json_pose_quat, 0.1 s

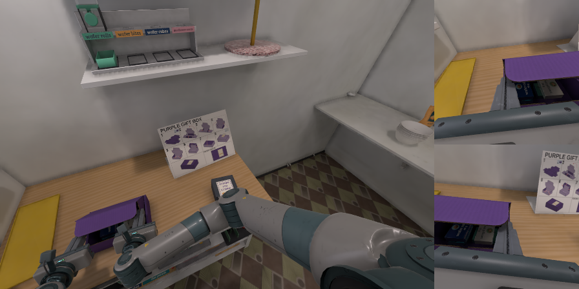R 547 180 127, 88 5 -47, 5 -100 -3, 2. L 529 389 129, 88 9 -46, 12 -99 3, 2. Base. Camera 134 -21 818, 71 -22 -67, -30 -96 0
{"right": {"position": [0.547, 0.180, 0.127], "rotation": [0.025, -0.858, -0.012, -0.514], "gripper": 0.002}, "left": {"position": [0.529, 0.389, 0.129], "rotation": [0.019, -0.852, -0.059, -0.519], "gripper": 0.002}, "base": [0.000, 0.000, 0.000]}

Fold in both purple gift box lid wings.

{"right": {"position": [0.539, 0.180, 0.110], "rotation": [0.030, -0.816, -0.010, -0.577], "gripper": 0.000}, "left": {"position": [0.521, 0.388, 0.110], "rotation": [0.020, -0.814, -0.058, -0.578], "gripper": 0.000}}
